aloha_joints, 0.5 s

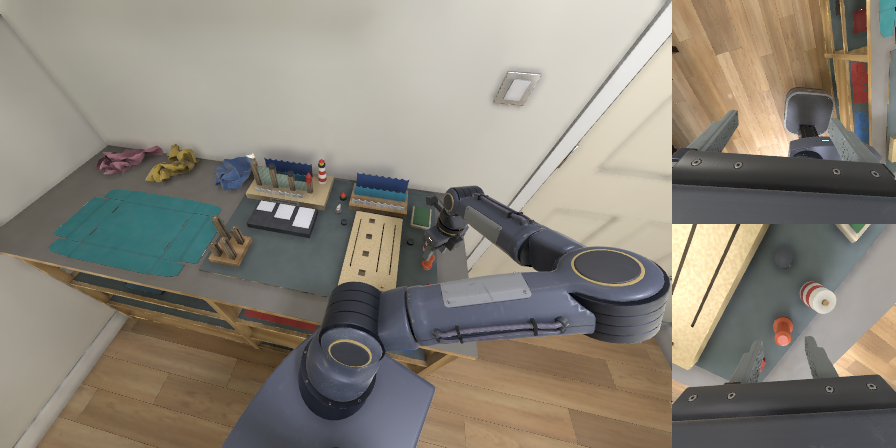R joints -19 -54 -87 109 -67 66 -20, -16 -571 93, 0 1 -100, -50 -86 -1, 50. L joints -10 24 -4 41 -20 115 -2, 481 292 497, 0 0 -100, 0 -100 0, 110. Torso joints 560. Base. Head -57 51. Camera 12 -64 747, 34 -52 -78, -84 -54 0
[-0.176, 0.427, -0.065, 0.723, -0.355, 2.010, -0.033, 1.00, -0.334, -0.942, -1.521, 1.901, -1.177, 1.144, -0.350, 0.45, 0.560, 0.000, 0.000, 0.000, -0.997, 0.899]

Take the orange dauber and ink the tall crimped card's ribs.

[-0.176, 0.427, -0.065, 0.723, -0.355, 2.010, -0.033, 1.00, -0.405, -0.989, -1.635, 1.908, -1.267, 1.071, -0.301, 0.45, 0.560, 0.000, 0.000, 0.000, -0.996, 0.899]
